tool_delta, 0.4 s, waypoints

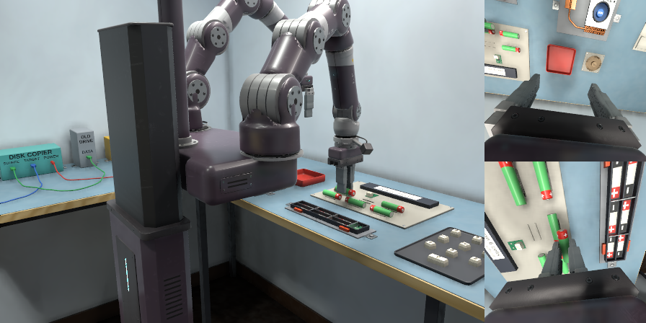R 288 380 1178, 1 100 1, -82 2 -58, 17. L 185 195 1453, 0 100 0, -56 0 83, 94. Base. Camera 431, -1 24 97, 100 3 0

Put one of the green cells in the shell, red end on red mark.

R471580500499500500495 L500500500500500500500 B500500500
